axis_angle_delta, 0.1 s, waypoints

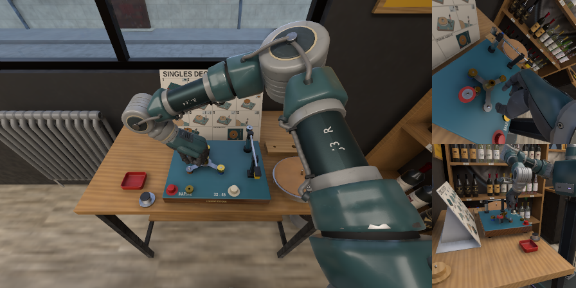R 482 -49 918, 0 0 -100, -22 -98 0, 20, tips 15 23 124, 15 71 125, 6 43 74, -10 40 66, -21 39 59. Base. Camera 132 -23 1345, 68 -18 -71, -26 -97 0

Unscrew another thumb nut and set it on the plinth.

position: 1.8 -1.2 0.5; rotation: -0.03 0.00 -1.00 19.5; gripper: 2.0; thumb: 0.0 0.0 0.0; index: 0.0 0.0 0.0; middle: 0.0 0.0 0.0; ring: 0.0 0.0 0.0; little: 0.0 0.0 0.0
base: 0.0 0.0 0.0
